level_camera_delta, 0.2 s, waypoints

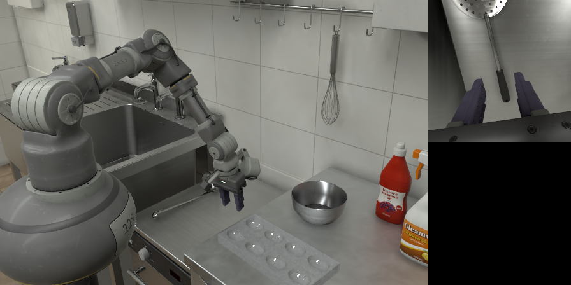R 24 738 1138, 11 98 14, -78 0 62, 44. Camera 1586, -2 42 91, 100 5 0

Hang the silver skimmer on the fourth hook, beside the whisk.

R501524496499500501500
